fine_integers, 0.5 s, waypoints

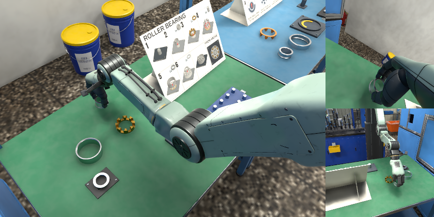R 785 27 82, 1 0 -100, 100 -7 1, 40, tips 20 24 148, 31 82 150, 8 84 150, -13 50 68. Camera 108 288 818, 50 -43 -76, -64 -77 1
78476,2695,8248,22974,21349,125,3962,1964,2411,14845,3093,8205,14984,824,8362,14982,-1333,5042,6803

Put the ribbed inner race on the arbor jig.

62497,-5933,10226,22990,21386,74,2510,2072,3991,14547,2976,7366,14790,806,7671,14773,-1332,5092,6751
